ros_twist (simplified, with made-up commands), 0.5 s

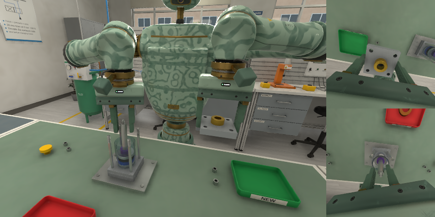R 534 -73 153, 1 -1 -100, 33 -94 1, 30. L 500 168 180, 0 0 -100, -2 -100 0, 80. Base. Camera 858 111 351, -91 -21 -37, -24 97 2

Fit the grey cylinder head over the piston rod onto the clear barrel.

right_twist: {linear: {x: 0.000, y: -0.002, z: 0.055}, angular: {x: 0.00, y: 0.00, z: 0.00}}
right_gripper: {position: 0.030}
left_twist: {linear: {x: 0.003, y: -0.011, z: 0.002}, angular: {x: 0.00, y: 0.00, z: 0.00}}
left_gripper: {position: 0.069}
cmd_vel: {linear: {x: 0.000, y: 0.000}, angular: {z: 0.000}}
